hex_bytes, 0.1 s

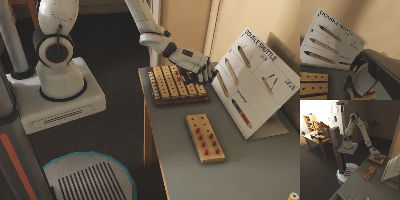R 223 707 917, 32 95 -7, 90 -32 -30, 9, tips 25 45 154, 25 89 157, 9 61 105, -14 57 94, -30 55 85. Camera 834, 1 66 76, 100 -2 0

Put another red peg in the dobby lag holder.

6FB8478188217B17D2EDF800800800800800800800800800800800800800800800
